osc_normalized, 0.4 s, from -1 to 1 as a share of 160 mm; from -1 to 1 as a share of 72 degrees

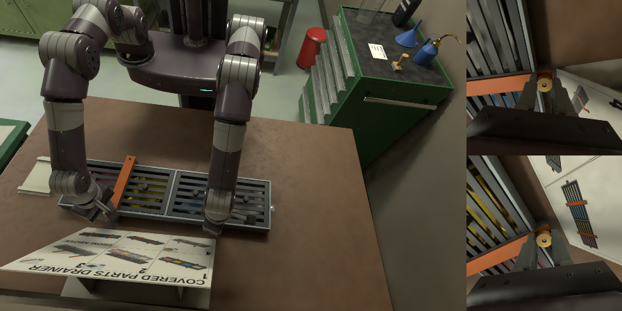R 564 -184 72, 0 -1 -100, 96 -29 1, 27. L 568 159 72, 0 0 -100, 95 -32 0, 27. Base. Camera 770 166 812, -53 3 -85, -8 99 8

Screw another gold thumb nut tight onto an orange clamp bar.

[-0.001, -0.001, -0.001, 0.005, -0.005, -0.374, 0.65, -0.002, 0.004, -0.001, 0.000, 0.004, -0.373, 0.64, 0.000, 0.000, 0.000]
